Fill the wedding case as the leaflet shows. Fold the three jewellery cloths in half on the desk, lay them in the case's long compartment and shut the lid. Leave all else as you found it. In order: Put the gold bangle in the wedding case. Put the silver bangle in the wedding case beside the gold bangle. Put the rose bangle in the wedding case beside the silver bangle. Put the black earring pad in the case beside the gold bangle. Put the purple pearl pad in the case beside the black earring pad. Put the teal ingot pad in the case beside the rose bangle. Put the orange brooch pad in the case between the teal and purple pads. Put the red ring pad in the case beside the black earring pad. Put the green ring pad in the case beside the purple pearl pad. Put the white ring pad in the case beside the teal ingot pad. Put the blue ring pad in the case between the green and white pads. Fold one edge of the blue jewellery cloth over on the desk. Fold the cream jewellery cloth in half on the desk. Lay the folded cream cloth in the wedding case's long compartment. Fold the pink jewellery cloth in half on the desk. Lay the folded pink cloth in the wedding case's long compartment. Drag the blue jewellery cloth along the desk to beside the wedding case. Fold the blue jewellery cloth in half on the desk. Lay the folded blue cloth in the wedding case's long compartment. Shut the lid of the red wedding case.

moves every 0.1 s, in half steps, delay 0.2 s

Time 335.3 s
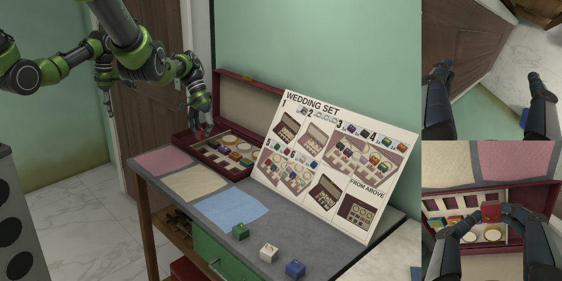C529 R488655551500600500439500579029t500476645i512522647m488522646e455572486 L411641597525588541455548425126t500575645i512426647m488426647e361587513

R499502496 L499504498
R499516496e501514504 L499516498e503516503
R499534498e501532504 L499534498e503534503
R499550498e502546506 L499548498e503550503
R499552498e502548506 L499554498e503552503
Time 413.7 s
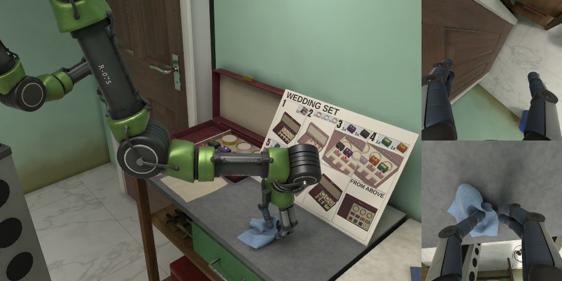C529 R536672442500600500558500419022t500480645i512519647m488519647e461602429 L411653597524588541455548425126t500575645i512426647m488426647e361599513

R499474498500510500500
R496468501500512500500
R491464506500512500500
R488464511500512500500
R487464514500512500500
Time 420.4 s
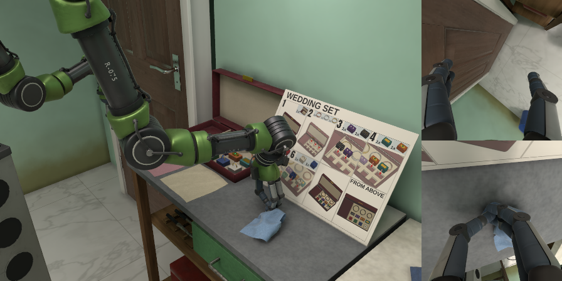C529 R537676470515597480559475423000t500498642i512499645m488500645e460602437 L411653597525588541455548425126t500575645i512426647m488426647e361599513

R500496500t500518489i500485491m500485491
R500488500t500509494i500493495m500493495
R498474499t500494501i500508500m500507500
R493462496502500501500t500485503i500516502m500516502
R481456490508500506500t500485503i500515502m500515502
R469458485513500509500
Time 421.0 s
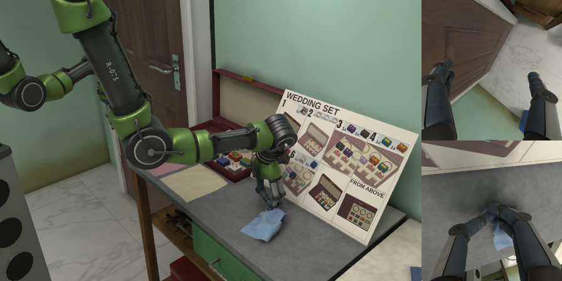C529 R538674470515597480559475423000t500497642i512502645m488502644e460602437 L411653597524588541455548425126t500575645i512426647m488426647e361599513

R459468478516500512500
R454478473516500512500
R453488471513500511500
R458492472510500508500
R467496478
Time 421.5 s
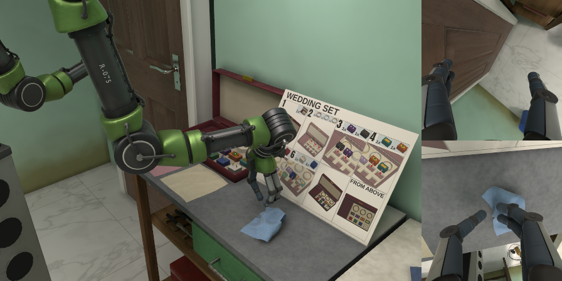C529 R531667467508599489561486422018t500482645i512516647m488517646e454603434 L411653597524588541455548425126t500575645i512426647m488426647e361599513

R477498483503500503500
R487498491
hold
hold
hold
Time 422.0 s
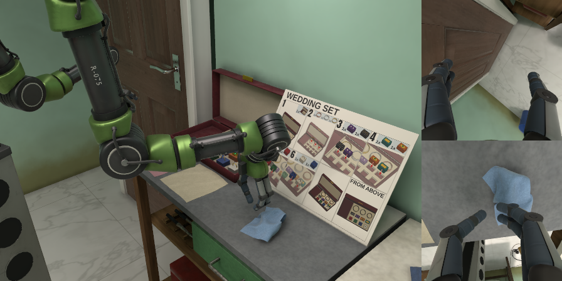C529 R524666463504600494561493421018t500482645i512517647m488517647e449604432 L411653597524588541455548425126t500575645i512426647m488426647e361599513

R501500496
R501502489
R503508481502500501500
R506512474
R508514469
R508516469
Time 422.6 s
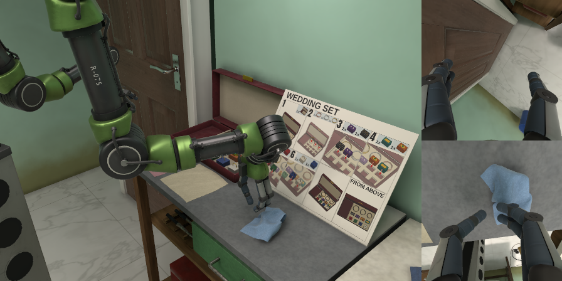C529 R525666461504600494561493421018t500482645i512517647m488517647e449604432 L411653597524588541455548425126t500575645i512426647m488426647e361599513

R506520474
R503522479500500500500
R500520485
R500516492
hold
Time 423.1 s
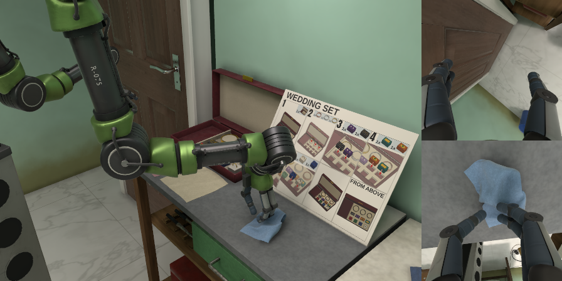C529 R526671456503600495561494421018t500482645i512517647m488517647e450604431 L411653597524588541455548425126t500575645i512426647m488426647e361599513

hold
R498500499
hold
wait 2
R498500501
R498502501
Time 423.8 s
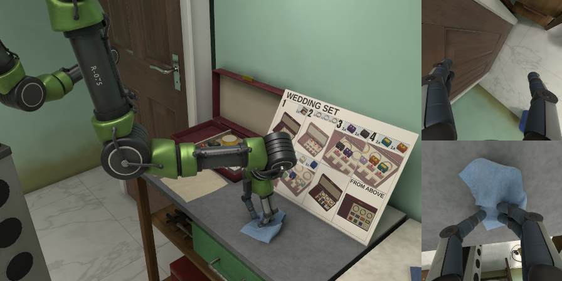C529 R526673455503600495561494421018t500482645i512517647m488517647e450604431 L411653597524588541455548425126t500575645i512426647m488426647e361599513

R498506499
R499508498
R499510498
R500510500
R498510499
R498510499
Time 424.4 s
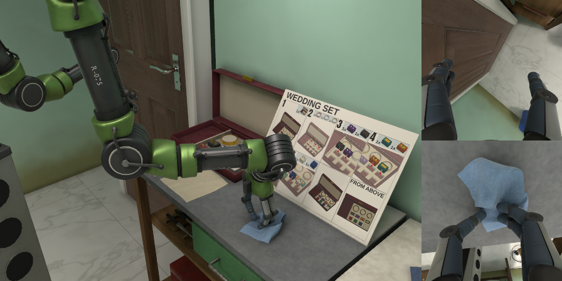C529 R526674455503600495561494421018t500482645i512517647m488517647e451604431 L411653597524588541455548425126t500575645i512426647m488426647e361599513

R498498499
hold
Rt500499501
hold
Rt500500501
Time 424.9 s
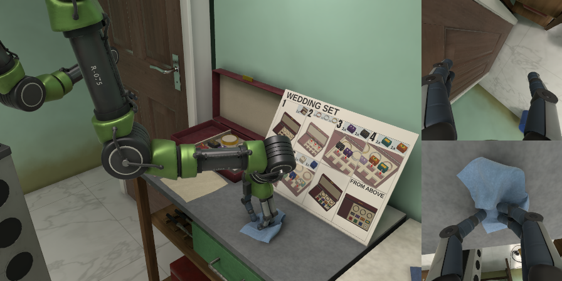C529 R526675455503600495561494421018t500482645i512517647m488517647e451604431 L411653597525588541455548425126t500575645i512426647m488426647e361599513

hold
hold
R499502498
hold
hold
R499504498
hold
R499504498500500500500t500499500
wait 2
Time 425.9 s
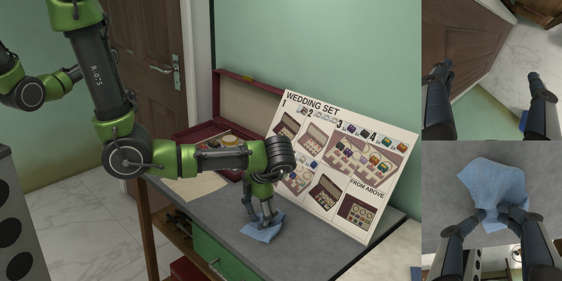C529 R526675455503600496561495421017t500482645i512517647m488517647e451604431 L411653597525588541455548425126t500575645i512426647m488426647e361599513

hold
Rt500504500i500495500m500495500
hold
Rt500505500i500495500m500495500
R499502498t500499500i500495500m500495500
Rt500499500i500495500m500495500
Ri500495500m500495500
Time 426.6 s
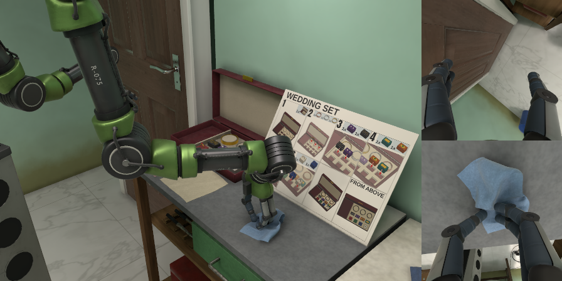C529 R526675455503600496561495421012t500484646i512512647m488512647e451604431 L411653597525588541455548425126t500575645i512426647m488426647e361599513

R499504498i500494500m500495500
Ri500494500m500495500
Ri500494500m500495500
Ri500495500m500495500
Rt500506498i500496498m500496498
